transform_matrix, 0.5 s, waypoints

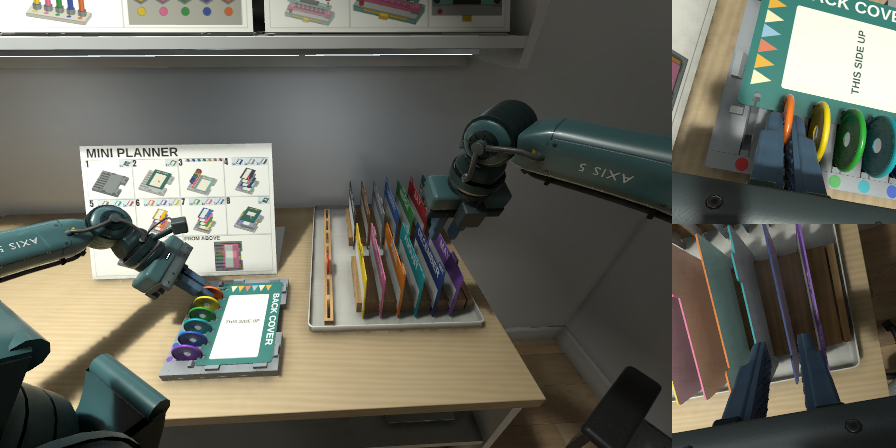R 557 65 186, 30 16 -94, 50 -87 1, 23. L 335 457 42, 31 -51 -80, -86 -51 -1, 4. Base. Head 28 35. Camera 107 41 489, 72 38 -57, 47 -88 0
right matrix: 0.814 0.500 0.297 0.557 0.472 -0.866 0.164 0.065 0.339 0.007 -0.941 0.186; gripper: 0.023
left matrix: 0.407 -0.860 0.309 0.335 -0.693 -0.511 -0.509 0.457 0.596 -0.007 -0.803 0.042; gripper: 0.004
base: 0.000 0.000 0.000
head: 0.488 0.612

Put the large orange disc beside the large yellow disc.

right matrix: 0.814 0.500 0.297 0.556 0.472 -0.866 0.164 0.065 0.339 0.007 -0.941 0.187
left matrix: 0.406 -0.860 0.308 0.335 -0.695 -0.510 -0.507 0.457 0.593 -0.008 -0.805 0.046; gripper: 0.000
head: 0.486 0.613
